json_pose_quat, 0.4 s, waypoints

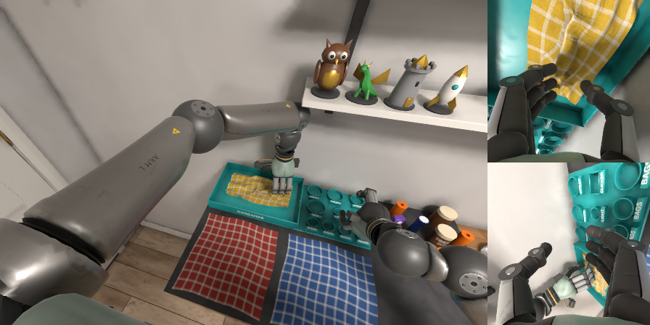R 559 -171 151, 82 8 -57, -58 12 -81, 49, tips 0 -34 145, 23 33 147, 0 33 147, -23 33 147. L 660 57 47, 2 1 -100, 95 32 2, 33, tips 0 26 145, 23 -25 147, 0 -25 147, -23 -25 147. Base. Camera 134 24 651, 69 22 -69, 31 -95 0
{"right": {"position": [0.559, -0.171, 0.151], "rotation": [0.370, -0.602, 0.650, -0.278], "gripper": 0.049, "thumb": [0.000, -0.034, 0.145], "index": [0.023, 0.033, 0.147], "middle": [0.000, 0.033, 0.147], "ring": [-0.023, 0.033, 0.147]}, "left": {"position": [0.660, 0.057, 0.047], "rotation": [0.007, 0.584, 0.812, 0.008], "gripper": 0.033, "thumb": [0.000, 0.026, 0.145], "index": [0.023, -0.025, 0.147], "middle": [0.000, -0.025, 0.147], "ring": [-0.023, -0.025, 0.147]}, "base": [0.000, 0.000, 0.000]}

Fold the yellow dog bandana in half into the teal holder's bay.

{"left": {"position": [0.660, 0.049, 0.047], "rotation": [0.005, 0.576, 0.817, 0.008], "ring": [-0.023, -0.026, 0.147]}}
